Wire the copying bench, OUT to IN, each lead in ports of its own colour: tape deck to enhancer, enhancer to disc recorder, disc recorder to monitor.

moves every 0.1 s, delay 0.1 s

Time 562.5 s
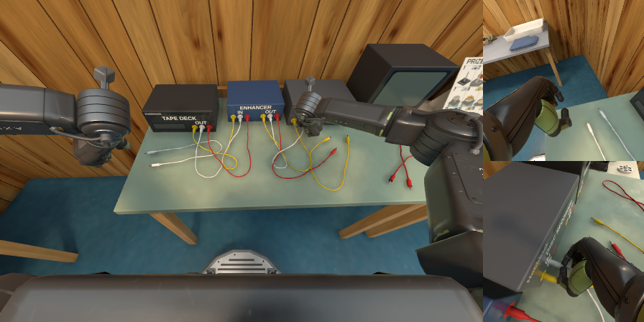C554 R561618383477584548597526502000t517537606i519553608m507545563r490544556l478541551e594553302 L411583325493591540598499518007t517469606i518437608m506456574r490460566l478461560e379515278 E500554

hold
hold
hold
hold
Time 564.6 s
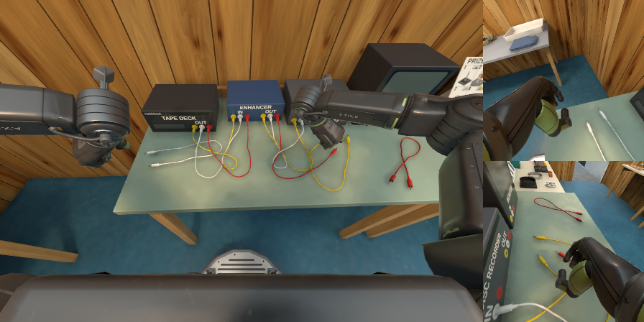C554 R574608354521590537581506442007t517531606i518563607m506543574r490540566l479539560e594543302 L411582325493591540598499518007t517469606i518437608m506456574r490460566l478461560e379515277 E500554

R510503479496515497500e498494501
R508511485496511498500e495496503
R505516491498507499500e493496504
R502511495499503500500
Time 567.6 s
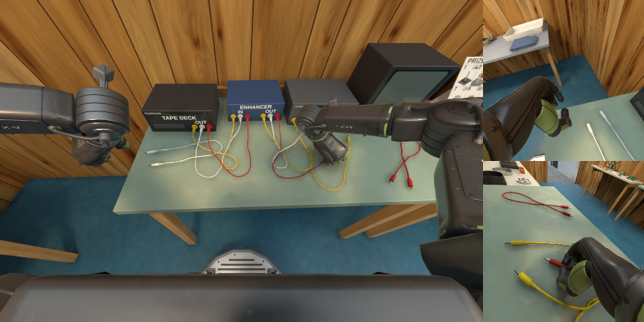C554 R583623349529591528569500428000t518536606i519555608m506543574r490540566l479539560e593547304 L412582325493591540598499518007t517469606i518437608m506456574r490460566l478461560e379515277 E500554

Rt500500499i500499499l500500499
Rt500504498i500498498m500500497r500500497l500500498
Rt500505498i500498498l501500497
R500498499i501497499m500500497r500500497
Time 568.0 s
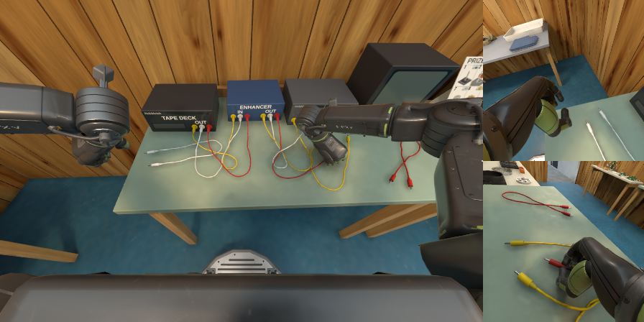C554 R583624349529591528569500428000t518536605i519554606m506544572r490540564l479539558e593547303 L411582325493591540598499518007t517469606i518437608m506456574r490460566l478461560e379515277 E500554

R500494499t500504499m500500497r500500497l501501497
R500486499m500500497r500500497
R500477499500499500500t500502500i500498500m500500497r500500497l500500498
R498474502501496500500m500500497r500501498l500501498
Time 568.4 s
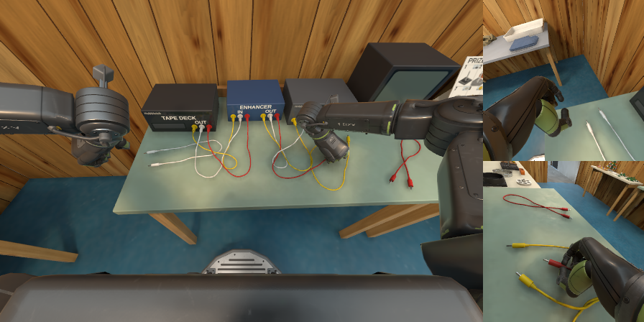C554 R583618349529591528570500428000t518536605i520553607m506544569r490540561l479540555e594544303 L411582325493591540598499518007t517469606i518437608m506456574r490460566l478461560e379515277 E500554

R495475508503491501500
R492482513504487503500m500500499l500501500
R490491515505485503500m500500501
R490497516505483503500
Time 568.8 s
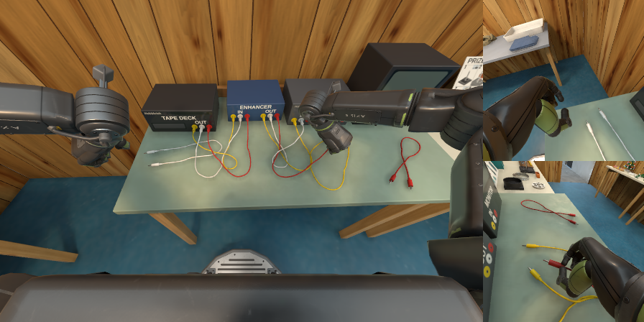C554 R579611354520590538581506442000t518536606i519553608m507544567r490541560l479541554e596539301 L411582325493591540598499518007t517469606i518437608m506456574r490460566l478461560e379515277 E500554

R490499516505483504500
R489499516505483505500
R489499517504483505500
R490499517504483505500
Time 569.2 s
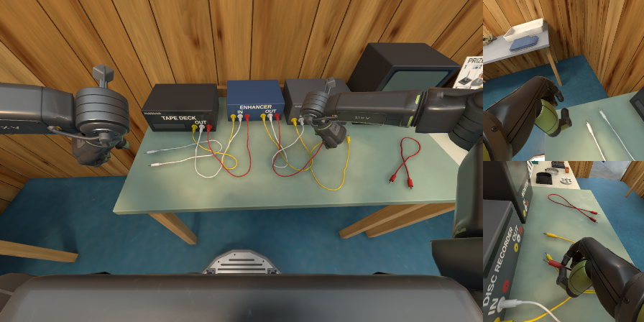C554 R574611363503588547593515466000t518536606i519553608m507544568r490541560l479541554e597538300 L411582325493591540598499518007t517469606i518437608m506456574r490460566l478461560e379515277 E500554

R490499517504482505500
R490501518503483505500
R490505520503484505500
R492511520502488504500
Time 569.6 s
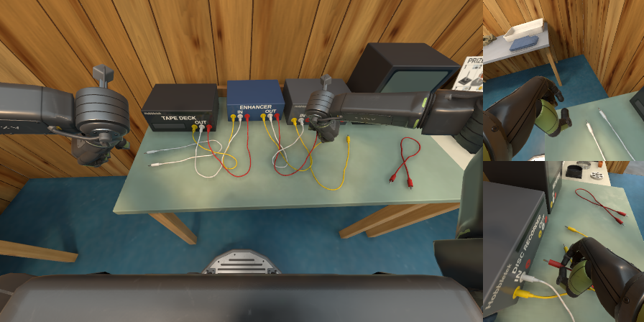C554 R568612372483585549597523492000t518536606i519553608m507544568r490541560l479541554e599540298 L411582325493591540598499518007t517469606i518437608m506456574r490460566l478461560e379515277 E500554

R496517517501493503500t500503499i500497499
R499515511t500504498i500497498m500500499
Ri500496498m500501498r499501499l500500499
Rr499501498l500500498
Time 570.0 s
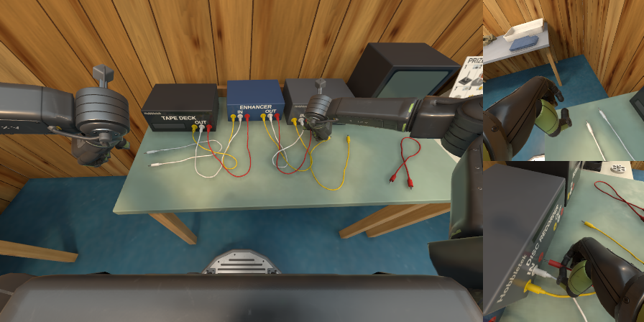C554 R567618377478585549597526498000t518536606i519553608m507544567r490541560l479541554e597543300 L411582325493591540598499518007t517469606i518437608m506456574r490460566l478461560e379515277 E500554

Rt500503499i500498499r500500499l500500499
R500499499m500500501
Rr500500502l501500501
Rm500499502
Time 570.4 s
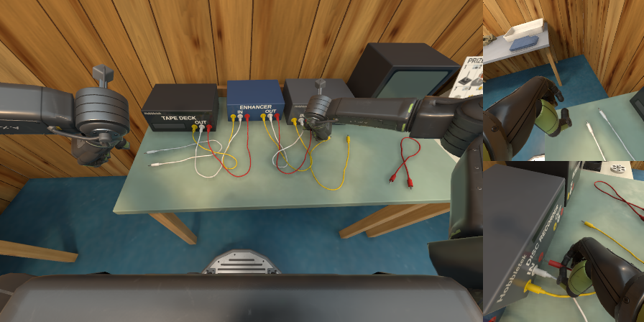C554 R567618377478585549597526498000t517536606i519553608m507544567r490542559l478541553e597543300 L411582325493591540598499518007t517469606i518437608m506456574r490460566l478461560e379515277 E500554

hold
hold
R503500501
R505500503500501500500
R503500504
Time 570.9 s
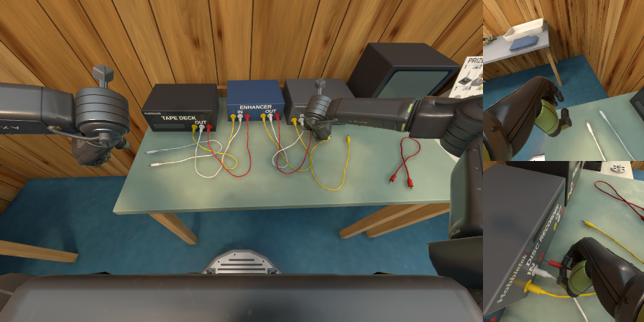C554 R568618377478585549597526498000t517536606i519553608m507543568r490542560l479541554e597543300 L411582325493591540598499518007t517469606i518437608m506456574r490460566l478461560e379515277 E500554

R500499504
R500499504
R501499504
hold
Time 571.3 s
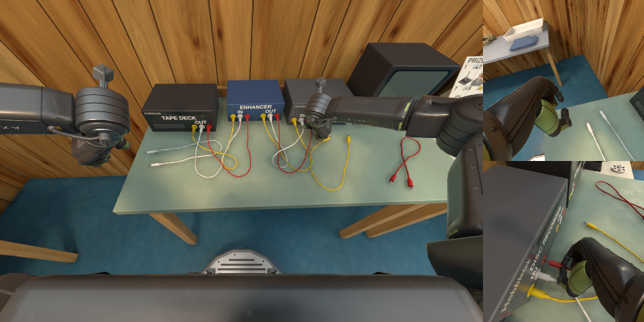C554 R568618380479585549597526497000t517536606i519553608m507543568r490542560l479541554e596544301 L411582325493591540598499518007t517469606i518437608m506456574r490460566l478461560e379515277 E500554

hold
Rl500500501
Ri501496498m500501499
Rt501504498r500500499l500500499
Rm500501498r500500498
Rt501505498i501495498m500500497r500501497l500501498
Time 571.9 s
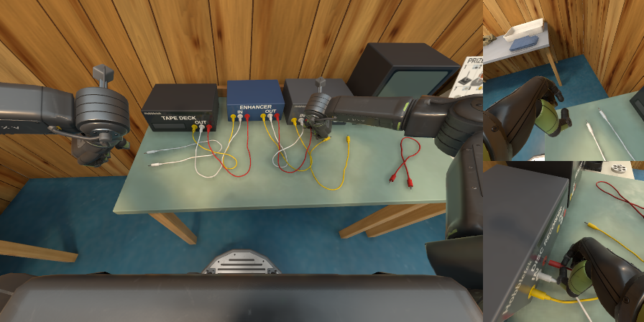C554 R568618380479585549597526497000t517536606i519553608m507544567r490542559l478541554e596544301 L411582325493591540598499518007t517469606i518437608m506456574r490460566l478461560e379515277 E500554

Ri501495497m500500497l500501498
Rt501507497i501494497r500501498
R500497501502501500500t501509495i501492495e497495502
R499495501502502500500e497496502
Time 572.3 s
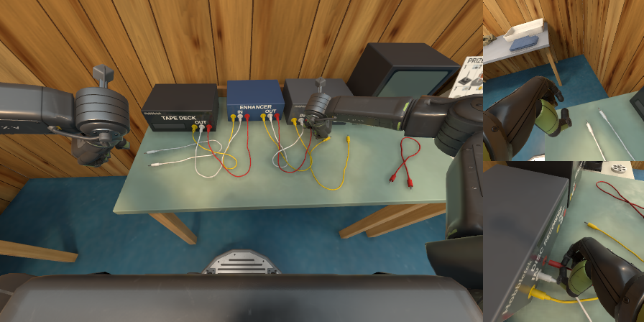C554 R568618380479584550597526497000t517537606i519553608m507544564r490543557l478542552e596543301 L411582325493591540598499518007t517469606i518437608m506456574r490460566l478461560e379515277 E500554

R499495503m500501499r500500499l500500499
R499497506
R499498507501500500500
R499498506i502491495
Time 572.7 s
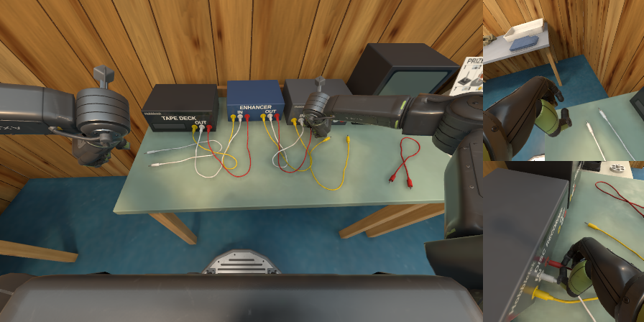C554 R568618381480584550596526496000t517537606i519553608m507545563r490543556l478542551e595543302 L411582325493591540598499518007t517469606i518437608m506456574r490460566l478461560e379515277 E500554

R499496507
R499496507
R499497506
hold
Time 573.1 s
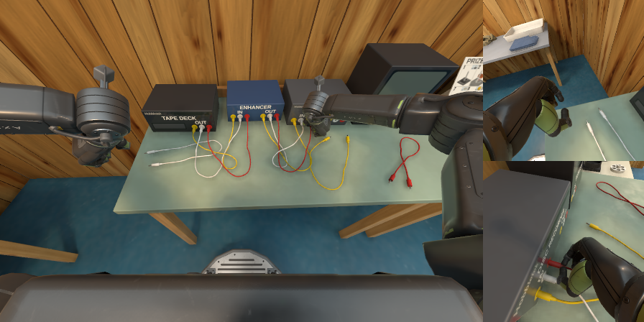C554 R568618383480584551597526495000t517537606i519553608m507545563r490543556l478542551e594544303 L411582325493591540598499518007t517469606i518437608m506456574r490460566l478461560e379515278 E500554

hold
R499498502
R500498501
R500497502
R500496503
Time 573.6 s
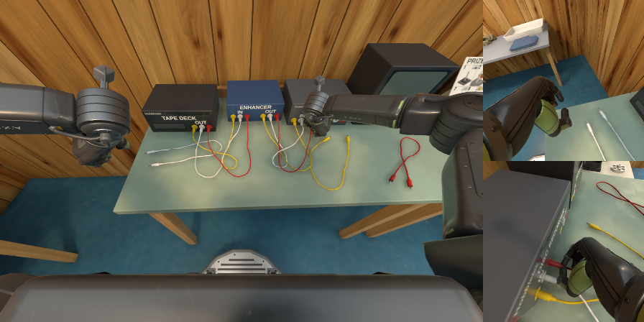C554 R568618383480584551596526496000t517537606i519553608m507545563r490543556l478542551e594544303 L411582325493591540598499518007t517469606i518437608m506456574r490460566l478461560e379515278 E500554

R499498503
R498500504
R498499506
R498498508
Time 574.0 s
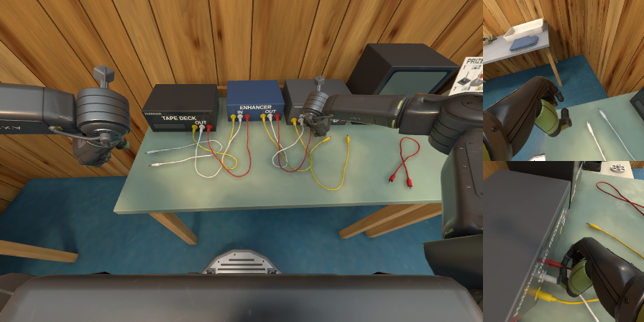C554 R568618383480584551597526495000t517537606i519553608m507545563r490543556l478542551e594544304 L411582326493591540598499518007t517469606i518437608m506456574r490460566l478461560e379515278 E500554

hold
hold
hold
R500498503
R501499499500500500500
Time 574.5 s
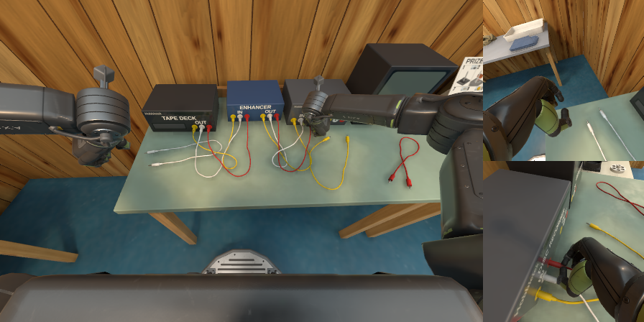C554 R568618383480584551597526495000t517537606i519553608m507545563r490543556l478542551e594544304 L411582326493591540598499518007t517469606i518437608m506456574r490460566l478461560e379515278 E500554

R500499497
R500499496
hold
hold
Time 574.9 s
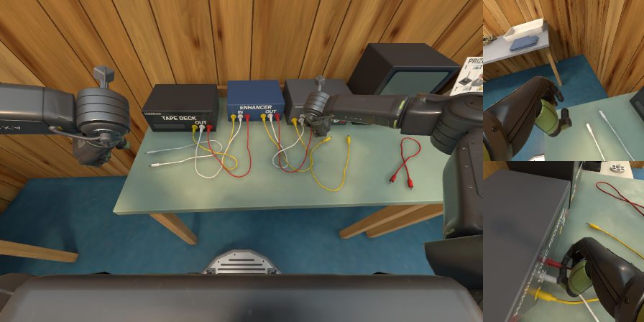C554 R568618382480584551596526495000t518537606i519553608m507545563r490543556l478542551e595543302 L411582325493591540598499518007t517469606i518437608m506456574r490460566l478461560e379515277 E500554

hold
hold
R500499496
Rt501506497i501496496m500499502r500499502l501500501
R500496495t500499500i500504499m500498507r500499504l501498505
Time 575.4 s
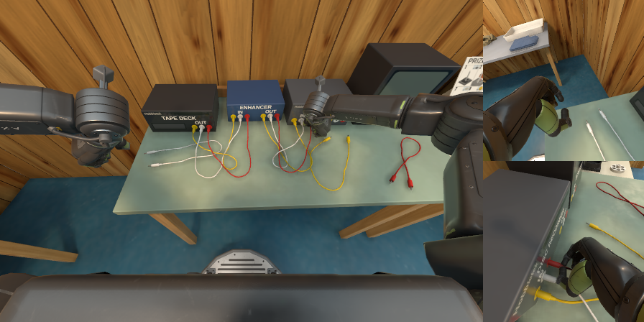C554 R568618382480584551596526495000t518537606i519553608m507545563r490543556l478542551e595543302 L411582325493591540598499518007t517469606i518437608m506456574r490460566l478461560e378515277 E500554

R500492493t500495502i499509500m500500508r500498508l500499506
R501483494500501500500t499494500i498510500m500499509l501498507
R501476497500503499500t499495500i498507500
R501478496499508498500i499502500r500500502l501499503
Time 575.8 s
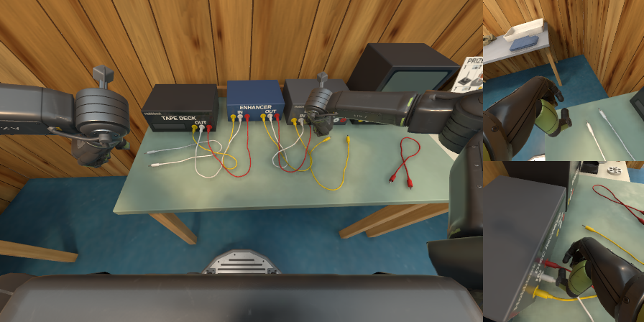C554 R568611380482584551597525493006t518532606i518563608m507543573r490541564l479539558e596540301 L411582325493591540598499518007t517469606i518437608m506456574r490460566l478461560e378515277 E500554

R502485493498513497500r500500502
R503492491498516496500
R503496490497517496500
R503499490497518496500
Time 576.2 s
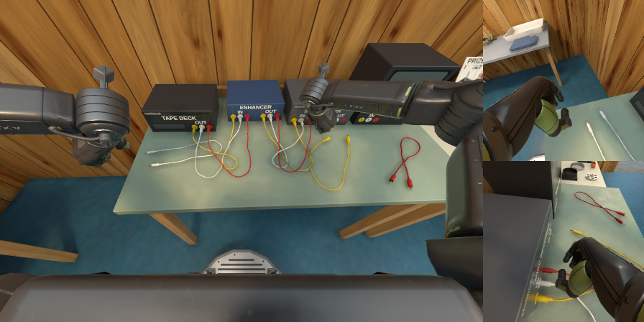C554 R570607377498587550594519471007t517531606i518563608m507543574r490540566l479539560e591539304 L411582325493591540598499518007t517469606i518437608m506456574r490460566l478461560e379515277 E500554

R503500490497518496500
R503500490496517496500
R503499491496517497500
R504499491496517498500
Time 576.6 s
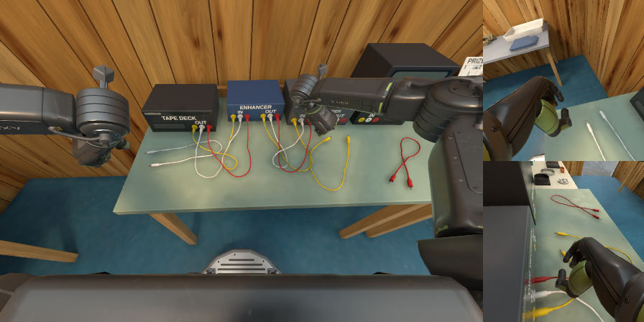C554 R572608372515589544583512446007t517531606i518563608m507543574r490540566l479539560e585540308 L411582325493591540598499518007t517469606i518437608m506456574r490460566l478461560e379515277 E500554

R504499490496517498500
R503499490495517498500
R503500491495517498500
R504501491495517498500e481502507
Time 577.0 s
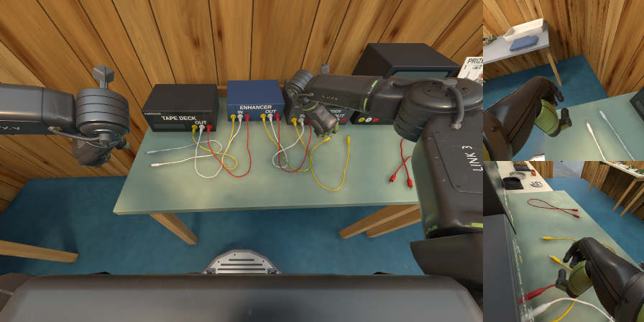C554 R574608368528591532566505425007t517531606i518563608m507543574r490540566l479539560e578543311 L411582325493591540598499518007t517469606i518437608m506456574r490460566l478461560e379515277 E500554

R504504491496516498500e482502506
R503509494498511499500e487506504
R502516496498506500500
R501511498
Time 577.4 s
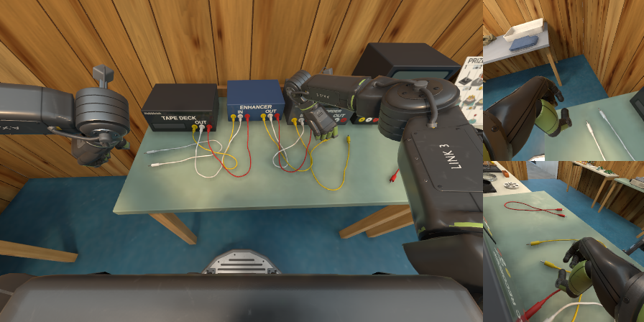C554 R575611365535591522552500415007t517531606i518563608m507543574r490540566l479539560e573544312 L412582325493591540598499518007t517469606i518437608m506456574r490460566l478461560e379515277 E500554

hold
hold
R501499499500500500500
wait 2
R505507499500501500500
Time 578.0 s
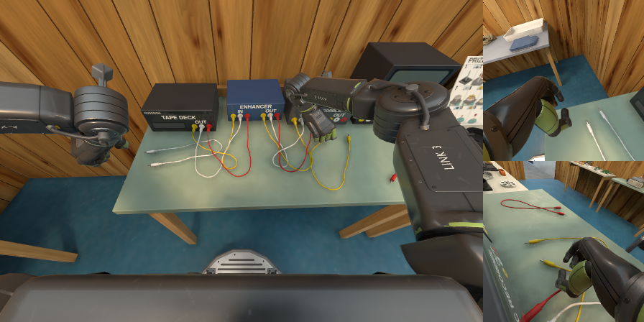C554 R576612365535591521552500414007t517531606i518563608m507543574r490540566l479539560e572545313 L411581325493591540598499518007t517469606i518437608m506456574r490460566l478461560e379515277 E500554

R511515499
R513519499500501500500
R512518500
R507515500500501500500
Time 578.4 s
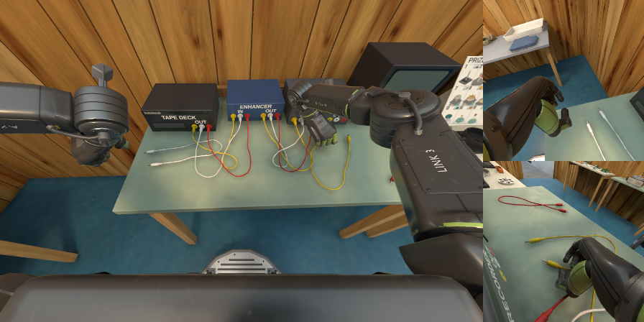C554 R581621366535591520550500414007t517531606i518563608m507543574r490540566l479539560e572550312 L411581325493591540598499518007t517469606i518437608m506456574r490460566l478461560e379515277 E500554

R502511499
hold
R500502499
hold
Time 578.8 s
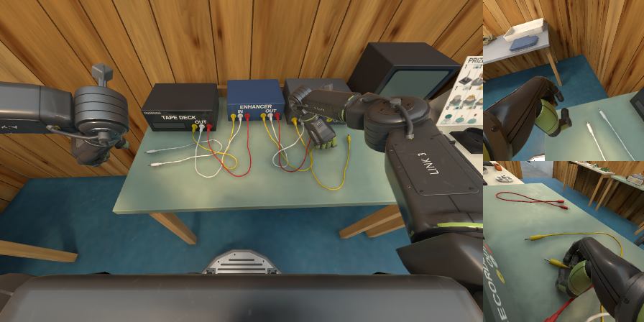C554 R581623366536591520550500413006t518531606i518563607m507543574r490540566l479539560e572552313 L412581325493591540598499518007t517469606i518437608m506456574r490460566l478461560e379515277 E500554

hold
hold
Rt500505501i501495501
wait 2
Ri500495500
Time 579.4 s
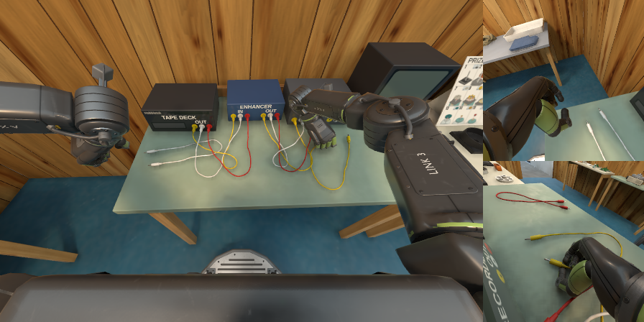C554 R581623366535591520550500413001t518535606i519559608m507543574r490540566l479539560e571552313 L412582325493591540598499518007t517469606i518437608m506456574r490460566l478461560e379515277 E500554

Rt499501500i500495500
Rt499496500i500495500
R501502498t499498499i500499499
Rt500502498i501498498m500500499r500500499l500500499
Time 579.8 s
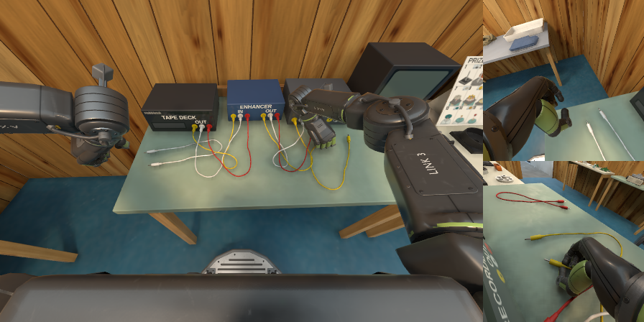C554 R581623366536591520550500413000t518534606i519554608m507543574r490540566l479539560e572552313 L412581325493591540598499518007t517469606i518437608m506456574r490460566l478461560e379515277 E500554

Rt500505498i500498498m500500497r500500497l500500497
Rl501500497
R501498499t500504499i500497499m500500497r500500497
R501494499i501496499m500500497r500500497l501501497
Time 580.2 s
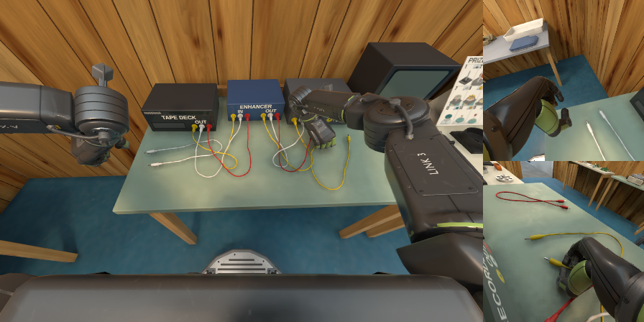C554 R581623366535591520550500413000t518536605i519554606m507543571r490540563l479539557e572552313 L412582325493591540598499518007t517469606i518437608m506456574r490460566l478461560e379515277 E500554

R500489499m500500497
R500485499t500502500i500498500m500500497r500500497
R500487498t500501500m500500497r500501498l500501498
Rt500502500m500501498l500501499
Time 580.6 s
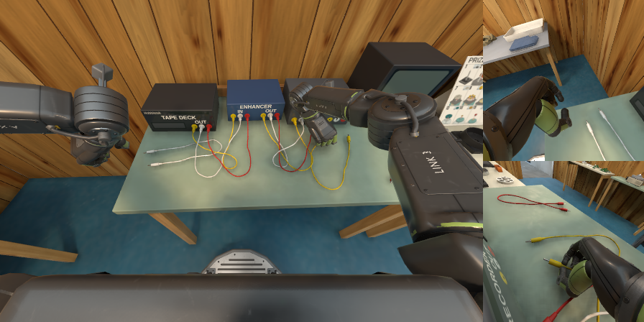C554 R581619366535591520550500413000t518536606i519554608m507543568r490540560l479540554e573549312 L411581325493591540598499518007t517469606i518437608m506456574r490460566l478461560e379514277 E500554

R501498499m500501500r499501500
Rl500500501
hold
hold
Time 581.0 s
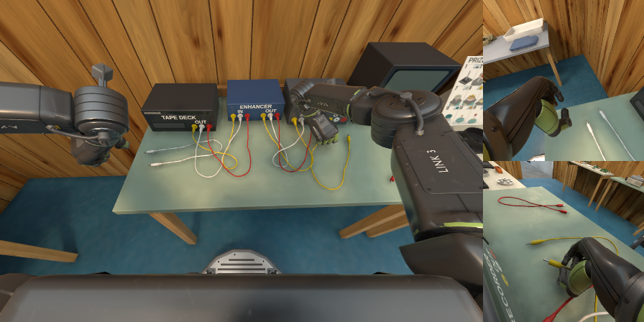C554 R581618365535591520550500413000t517536606i519554608m507544567r490541560l479541554e573549312 L411581325493591540598499518007t517469606i518437608m506456574r490460566l478461560e379515277 E500554

R501488499501499500500t501503498i501497498
R501478499501497500500i501496498l500500499
R503480500502492501500t501504498i501495498m500500499r500501499
R504488500504486501500i500496498m500500498r500501498l500500498
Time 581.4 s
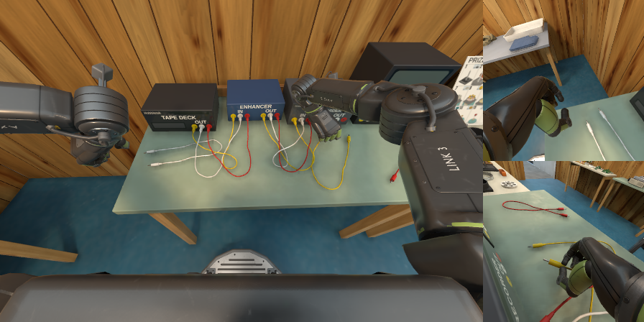C554 R581612366533591524555502417000t518536606i519553608m507544567r490542560l478541554e577544311 L412581325493591540598499518007t517469606i518437608m506456574r490460566l478461560e379515277 E500554

R504494500505484501500
R504497500504484502500
R504499500504484502500m500500499r500500499
R504499501504483502500
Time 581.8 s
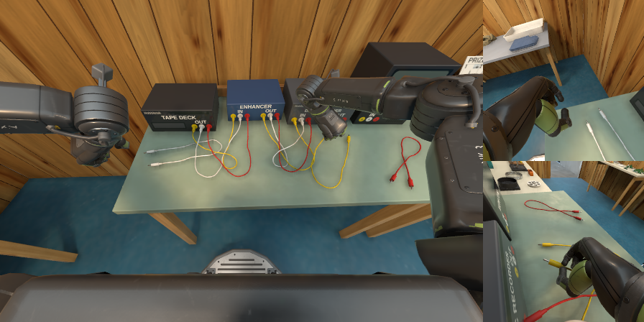C554 R582610367524590537574508433000t518536606i519553608m507544565r490542558l478541552e587539306 L411581325493591540598499518007t517469606i518437608m506456574r490460566l478461560e379515277 E500554

R504499501504483503500
R505498501504484503500
R505499500503484503500
R504499500503483503500
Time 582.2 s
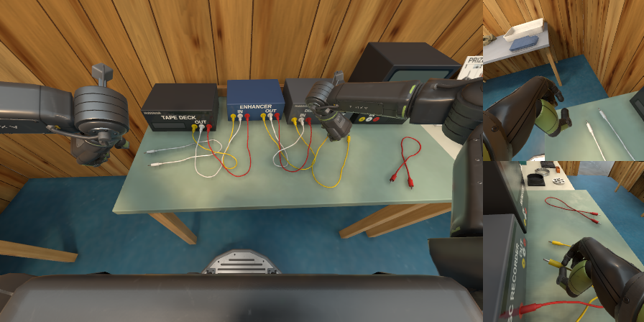C554 R583610368509588546588515455000t518536606i519553608m507544565r490542558l478541552e596536301 L411581325493591540598499518007t517469606i518437608m506456574r490460566l478461560e378515277 E500554

R505499501503483503500
R505499501503484504500
R506498502503484504500
R508499504503484504500
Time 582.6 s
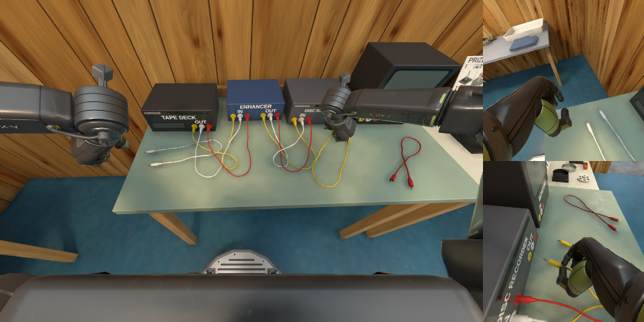C554 R585610369492586550595521479000t518536606i519553608m507544565r490542558l478541552e604536293 L411581325493591540598499518007t517469606i518437608m506456574r490460566l478461560e378515277 E500554

R512505509502485504500
R515510514501487503500
R511515514501492502500i501496498e501506500
R505516512t500505498i501495498m500500499r500501499l500501499
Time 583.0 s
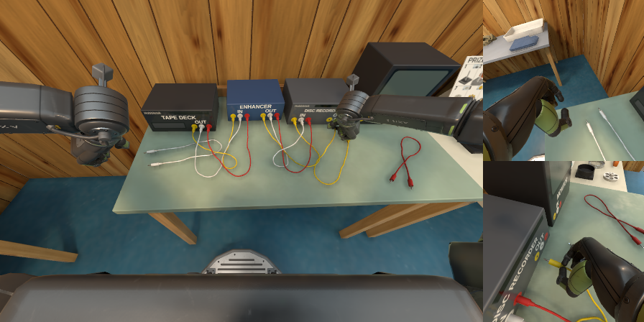C554 R589615374478584549596526498000t518536606i519553608m507544565r490542558l478541552e608538290 L411582325493591540598499518007t517469606i518437608m506456574r490460566l478461560e378515277 E500554

R501510507t500506497i501494497
Rt500504498i500496498
Ri501496498l501500500
hold
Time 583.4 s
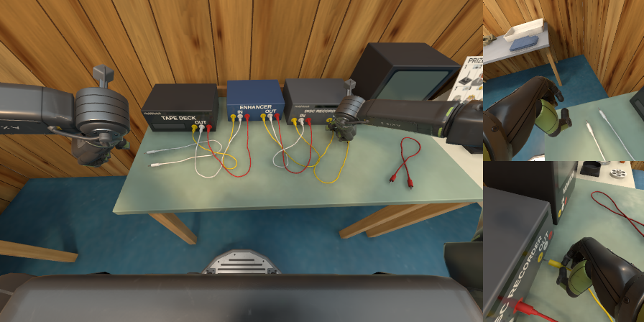C554 R590618376478584549596526498000t517536606i519552608m507544564r490543557l478542551e607540291 L411582325493591540598499518007t517469606i518437608m506456574r490460566l478461560e379515277 E500554

hold
hold
R502500502497499500500
R504500504495499500500
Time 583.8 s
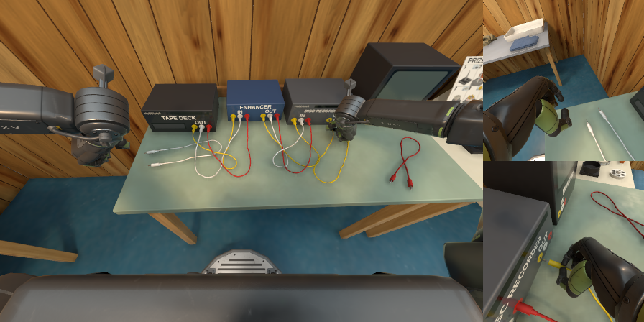C554 R590618377478585548596526498000t518536606i519553608m507544564r490543557l478542551e606540292 L411582325493591540598499518007t517469606i518437608m506456574r490460566l478461560e378515277 E500554

R502500504
R500499504
R500498504
R500499503
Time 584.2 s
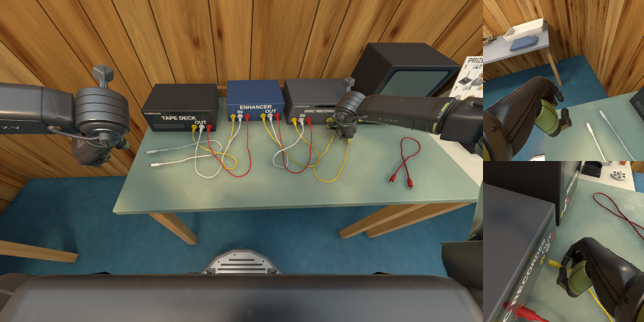C554 R591618379478586545596526497000t518536606i519553608m507544564r490543557l478542551e605540294 L411582325493591540598499518007t517469606i518437608m506456574r490460566l478461560e378515277 E500554

R500499501
hold
R500498500
hold
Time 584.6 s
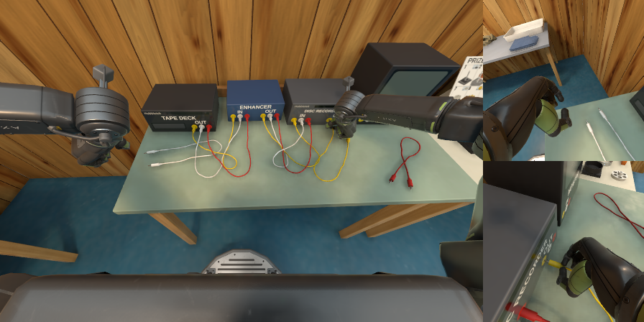C554 R591619379478586545596526497000t517536606i519553608m507544564r490543557l478542551e604540294 L411582325493591540598499518007t517469606i518437608m506456574r490460566l478461560e378515277 E500554

hold
R500497501503501500500t501506497i501495497
R499496502506503500500t501507497i501494496
R499496504t501508497i501493496
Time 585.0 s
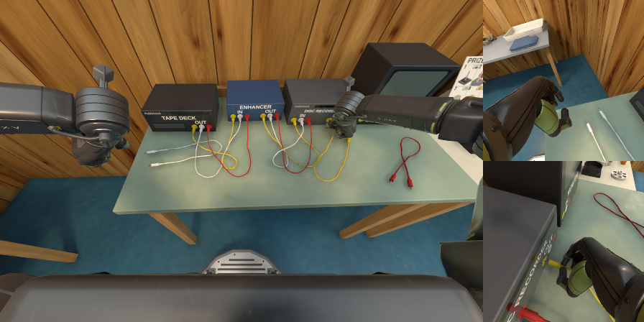C554 R591618380479584549596526496000t518536606i520553608m507544564r490543557l478542551e605541294 L411582325493591540598499518007t517469606i518437608m506456574r490460566l478461560e378515277 E500554

R499497506t501509496m499501499r500500499
R499498507t501510495i501491495
R498497508l500500499
R497496508
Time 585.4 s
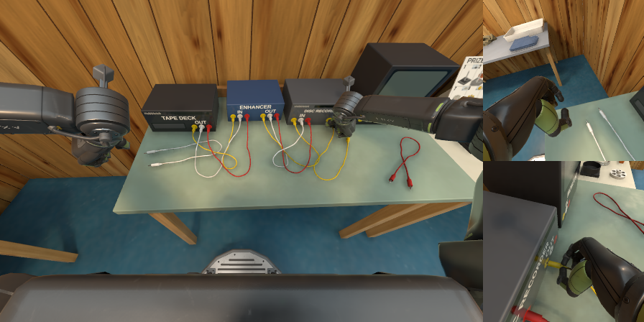C554 R591618382480584550596526495000t518536607i521553608m506545563r490543556l478542551e604541296 L411582326493591540598499518007t517469606i518437608m506456574r490460566l478461560e378515278 E500554

R497496510
hold
hold
hold
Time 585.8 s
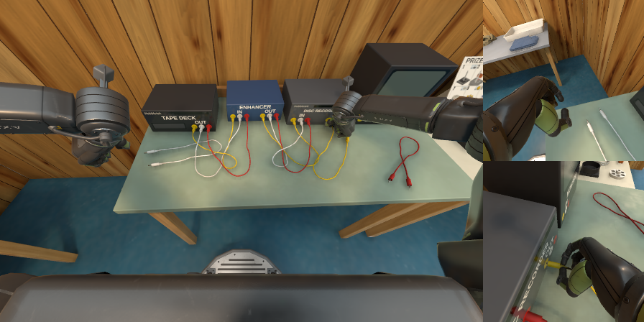C554 R591618382480584550596526495000t518536606i521553608m506545563r490543556l478542551e603541296 L411582326493591540598499518007t517469606i518437608m506456574r490460566l478461560e378515278 E500554

R495496508
R494497504501499500500
R495496504
R496496505
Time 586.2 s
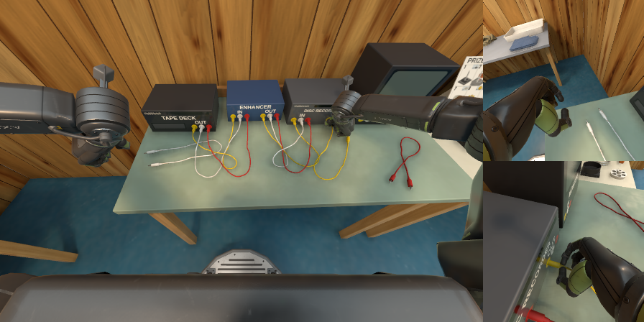C554 R590618382480584550596526495000t518536607i521553608m506545563r490543556l478542551e603541296 L411582325493591540598500518007t517469606i518437608m506456574r490460566l478461560e378515277 E500554

R495498505
R495499504
R495499505
R495498505
